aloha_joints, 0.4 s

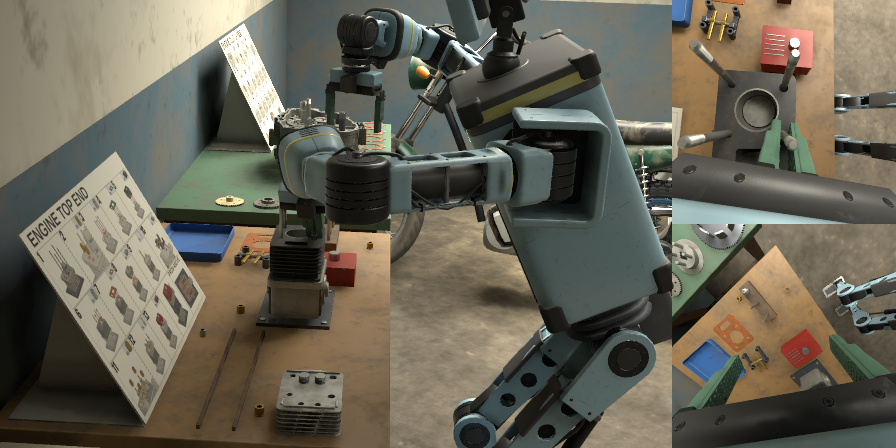R joints 153 69 -105 122 111 -99 -11, 389 -328 317, 1 0 -100, -90 43 -1, 110. L joints 116 32 -93 108 -79 62 -28, 447 19 177, -8 -46 -89, -99 17 0, 10. Torso joints 412. Base. Camera 333 1694 760, 4 -95 -32, -100 -5 3
[2.019, 0.562, -1.629, 1.886, -1.381, 1.076, -0.480, 0.09, 2.667, 1.203, -1.839, 2.132, 1.933, -1.731, -0.194, 1.00, 0.412, 0.000, 0.000, 0.000]

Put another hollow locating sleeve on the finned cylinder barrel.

[2.025, 0.564, -1.642, 1.883, -1.373, 1.066, -0.492, 0.00, 2.666, 1.202, -1.840, 2.132, 1.932, -1.730, -0.193, 1.00, 0.412, 0.000, 0.000, 0.000]
